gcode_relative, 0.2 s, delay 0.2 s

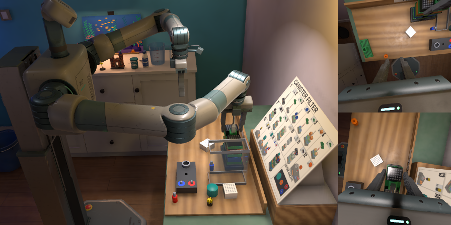R 713 -1 948, -1 24 -97, 100 1 -1, 63. L 505 159 1049, 0 0 -100, 3 -100 0, 38. Base. Camera 513 -1119 1720, -5 85 -52, 100 2 -5

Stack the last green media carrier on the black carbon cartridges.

T1 G91 G1 X-3.1 Y-1.3 Z16.6
T2 G91 G1 X3.0 Y18.3 Z-13.5 A0.0 B2.2 C0.5 S38.4
